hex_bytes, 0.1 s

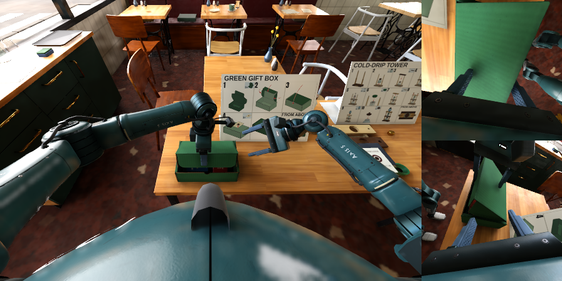R 137 456 371, -79 60 13, -23 -48 85, 70. L -23 492 357, -1 100 0, 0 0 -100, 81. Base. Head 0 50. Camera 617, 0 77 64, 100 0 0

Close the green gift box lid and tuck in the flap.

7EB7FD7C97B57AA8C85C180380681185C7F380244A800800800800800
